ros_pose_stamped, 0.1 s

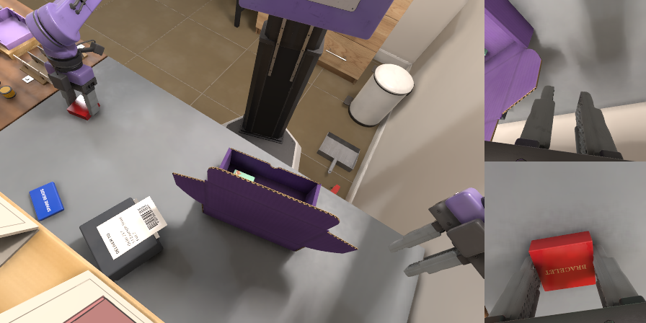R 384 -522 18, 21 -2 -98, 11 99 0, 56. L 630 221 241, 30 -35 -89, 79 61 3, 26. Base. Camera 748 -55 618, -47 -1 -88, -23 97 12
right_pose: {position: {x: 0.3838, y: -0.5220, z: 0.0180}, orientation: {x: 0.057, y: 0.993, z: -0.005, w: 0.105}}
right_gripper: {position: 0.0556}
left_pose: {position: {x: 0.6299, y: 0.2206, z: 0.2409}, orientation: {x: 0.430, y: 0.871, z: -0.090, w: 0.219}}
left_gripper: {position: 0.0258}
base: {forward: 0.0000, left: 0.0000, turn_left: 0.000}

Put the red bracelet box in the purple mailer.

right_pose: {position: {x: 0.3842, y: -0.5198, z: 0.0268}, orientation: {x: 0.057, y: 0.993, z: -0.005, w: 0.106}}
right_gripper: {position: 0.0456}
left_pose: {position: {x: 0.6298, y: 0.2208, z: 0.2409}, orientation: {x: 0.430, y: 0.871, z: -0.090, w: 0.219}}
